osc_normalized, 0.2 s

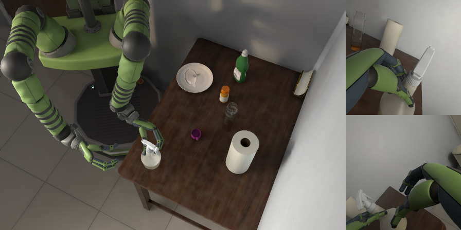R 637 67 164, 3 96 -27, 100 -1 6, 61, tips 15 3 146, 23 79 144, 6 78 144. L 637 219 138, 83 4 -56, -3 -99 -12, 33, tips 14 -13 147, 23 -62 144, 6 -62 144. Camera 1227 278 1487, -49 4 -87, 13 99 -3

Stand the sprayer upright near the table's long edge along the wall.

[0.000, 0.000, 0.000, 0.000, 0.000, 0.000, -0.03, 0.000, 0.000, 0.000, 0.000, 0.000, 0.000, 0.000, 0.000, 0.000, -0.043, 0.151, 0.199, 0.009, -0.004, 0.038, 0.68, 0.012, -0.005, 0.007, 0.000, 0.000, 0.000, 0.000, 0.000, 0.000]
